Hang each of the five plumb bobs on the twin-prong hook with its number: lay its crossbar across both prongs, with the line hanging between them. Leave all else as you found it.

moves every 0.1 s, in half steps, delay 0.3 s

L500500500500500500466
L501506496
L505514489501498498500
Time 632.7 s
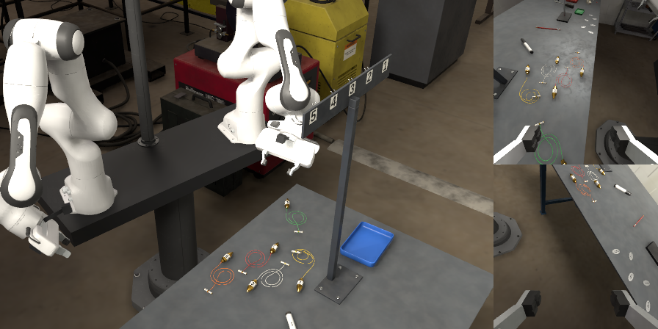C534 R375774540571570498532465412080e361646613 L526759619458560432412491546080e512647725

L510526475501494498500
L515540460499492497500
L523558445501490496500
L528572434502488494500
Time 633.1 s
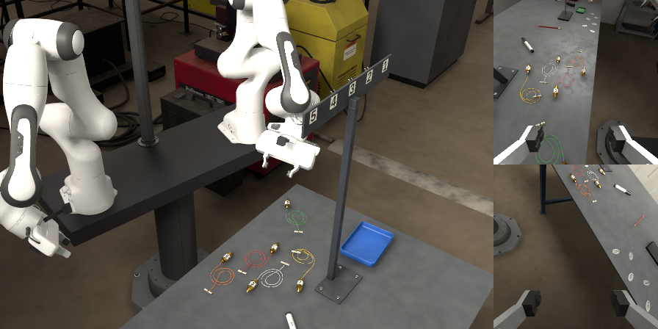C534 R375774540571570498532465412080e361646613 L527761617459561432411492545063e512647723

L530582426502486494500
L531586422502484494500
L533586423500484493500
L530582424500486493500
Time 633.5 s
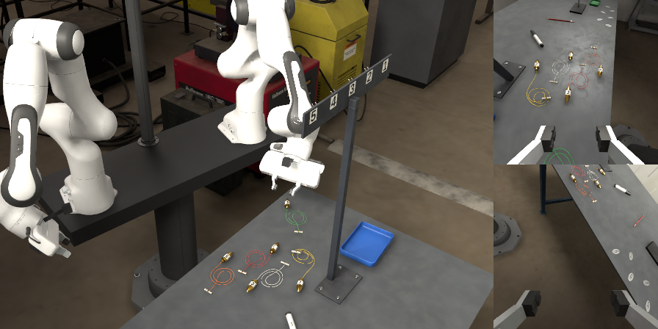C534 R375774540571570498532465412080e361646613 L532775604467563430408494538046e515655707

L527574431501486496500
L524560444501488496500
L519542462501490496500
L510526475
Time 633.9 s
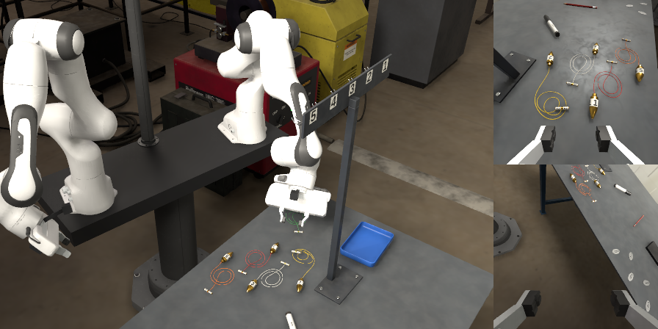C534 R375774540571570498532465412080e361646613 L539794586477565428404498528046e519672688

L505514486498496499500
L503504495498498499500
hold
hold
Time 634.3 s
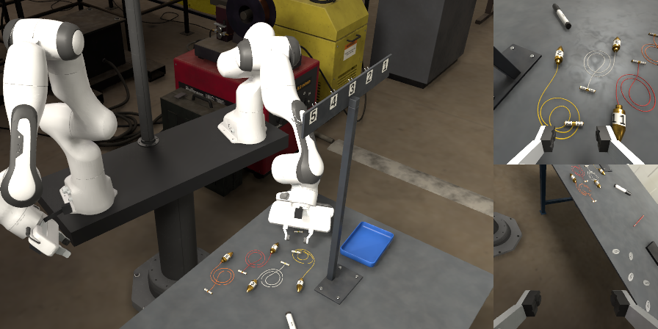C534 R375774540571570498532465412080e361646613 L542802579482566427403499523046e519684679

L500502500
L499506497
L499512494500502500500
L500520490500506500500
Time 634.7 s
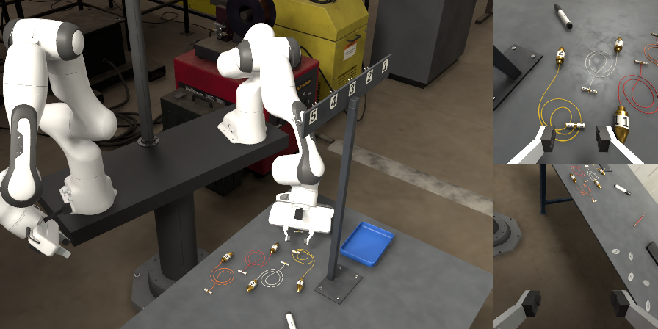C534 R375774540571570498532465412080e361646613 L542803578483566426403500522046e519685679

L498526489500508500500
L498526492500508500500
L499520494498508499500
L499514497498506499500
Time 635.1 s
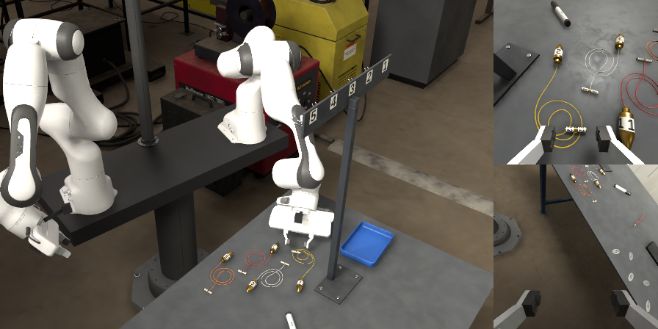C534 R375774540571570498532465412080e361646613 L542806577481566427403500525046e520688678

L500508500501504498500
hold
hold
L500500500
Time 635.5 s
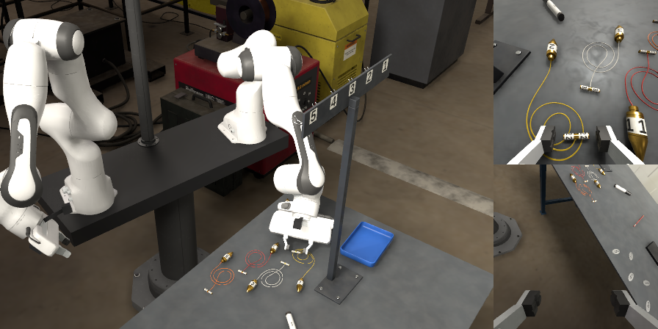C534 R375774540571570498532465412080e361646613 L542810576477566428405500531046e521692676

L500500500500500500460
L500500500500500500460
L500500500500500500460
hold
hold
L500500500500500500469
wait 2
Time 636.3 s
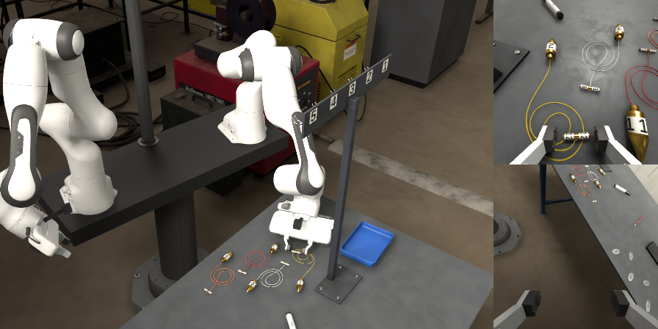C534 R375774540571570498532465412080e361646613 L542810576477566428405501531031e521692676

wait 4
L500494500
L500482500
L498458496
L495438489499502497500e484464516
L492414480497504493500e478454521
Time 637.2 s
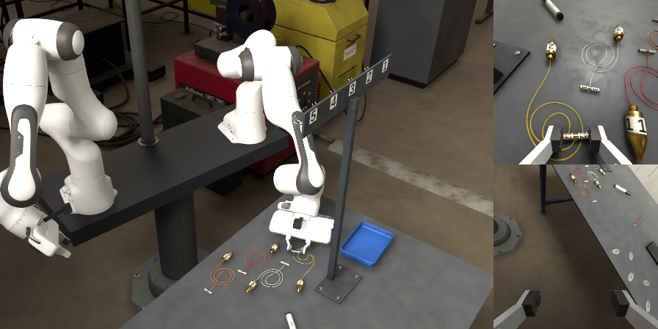C534 R375774540571570498532465412080e361646613 L542809576477566428405501531029e521692676

L485398475496508488500
L486386471495510482500
L482382466494512477500
L482382466493514471500
